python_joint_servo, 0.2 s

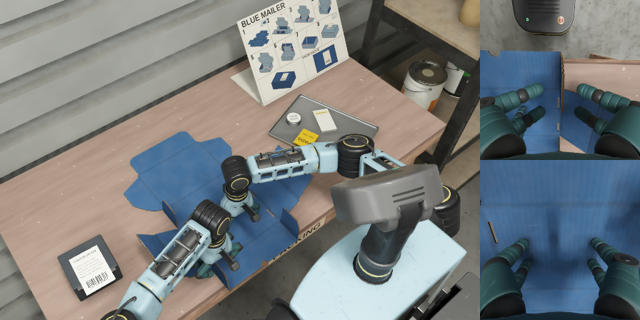R joints 68 17 -80 85 69 -91 -24, 466 -19 16, 0 0 -100, -1 100 0, 89, tips 19 -53 131, 19 52 131, -19 53 131, -19 -53 131. L joints 66 44 -77 121 73 -96 -14, 377 120 57, 0 0 -100, -1 100 0, 41, tips 19 29 113, 19 -28 113, -19 -28 113, -19 28 113. Torso joints 649. Base. Camera -116 428 1193, 50 -39 -78, -62 -79 0
right.servo_j([1.188, 0.291, -1.404, 1.490, 1.204, -1.590, -0.416])
right.gripper.move(0.089)
right.move_thumb(0.019, -0.053, 0.131)
right.move_index(0.019, 0.052, 0.131)
right.move_middle(-0.019, 0.053, 0.131)
right.move_ring(-0.019, -0.053, 0.131)
left.servo_j([1.155, 0.765, -1.342, 2.119, 1.282, -1.667, -0.252])
left.gripper.move(0.041)
left.move_thumb(0.019, 0.029, 0.113)
left.move_index(0.019, -0.028, 0.113)
left.move_middle(-0.019, -0.028, 0.113)
left.move_ring(-0.019, 0.028, 0.113)
torso.move(0.649)
base.move(0.000, 0.000, 0.000)

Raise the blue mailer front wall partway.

right.servo_j([1.176, 0.287, -1.419, 1.476, 1.189, -1.573, -0.419])
right.gripper.move(0.091)
right.move_thumb(0.019, -0.054, 0.131)
right.move_index(0.019, 0.054, 0.131)
right.move_middle(-0.019, 0.054, 0.131)
left.servo_j([1.158, 0.761, -1.341, 2.111, 1.286, -1.668, -0.256])
left.move_ring(-0.019, 0.029, 0.113)
torso.move(0.648)
